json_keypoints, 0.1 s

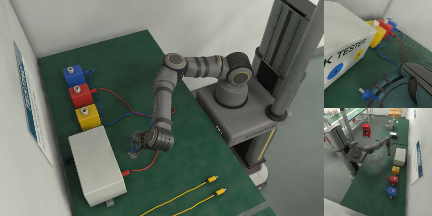R 538 101 48, 26 0 -97, 2 -100 0, 8, tips 13 29 104, 18 49 105, 4 49 105. Base. Camera 652 642 940, -25 -59 -77, -92 40 -1
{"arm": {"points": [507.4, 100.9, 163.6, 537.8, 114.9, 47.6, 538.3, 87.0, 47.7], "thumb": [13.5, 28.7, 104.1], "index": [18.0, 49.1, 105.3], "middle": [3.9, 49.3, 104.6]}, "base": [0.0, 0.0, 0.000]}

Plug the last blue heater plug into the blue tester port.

{"arm": {"points": [526.3, 100.6, 163.7, 556.8, 111.1, 47.7, 557.2, 91.2, 47.7], "thumb": [14.4, 42.8, 99.1], "index": [17.1, 38.5, 101.3], "middle": [4.1, 44.6, 103.0]}}
